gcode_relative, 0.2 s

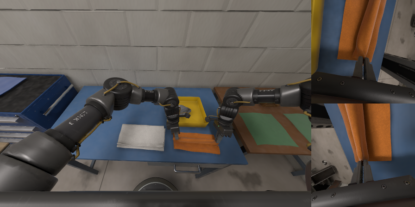R 383 -375 901, -40 3 -91, 91 -8 -40, 5. L 406 -131 901, -36 -23 -90, -93 7 35, 5. Base. Head 0 48. Camera 131 0 1516, 67 0 -74, 0 -100 0

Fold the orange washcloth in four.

T1 G91 G1 X7.3 Y-0.7 Z-14.3 A0.6 B3.9 C0.0 S4.1
T2 G91 G1 X6.8 Y-0.1 Z-15.4 A0.4 B3.1 C0.0 S7.0
